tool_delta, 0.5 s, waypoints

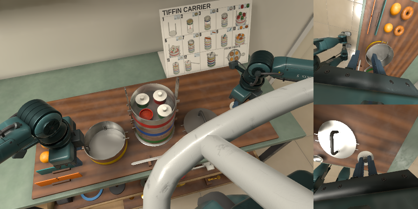R 287 630 414, 1 100 0, 76 -1 65, 12. L -232 553 200, 1 100 1, -23 0 97, 36. Base. Camera 748, -1 83 55, 100 2 0

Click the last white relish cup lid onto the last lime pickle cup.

R561353408500500438488 L500500500 B500500500
